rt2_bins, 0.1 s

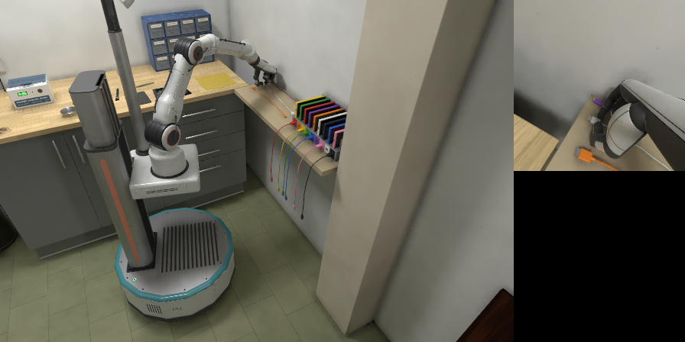R 602 551 909, 0 16 -99, 94 32 5, 1, tips 25 51 155, 25 82 157, 9 64 89, -14 61 79, -31 59 72. Base. Camera 241 -1273 1728, 13 78 -61, 98 -18 -1

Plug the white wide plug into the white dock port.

0 128 128 128 128 128 128 255 128 128 128 128 128 128 128 128 128 128 128 128 128 128 128 128 128 128
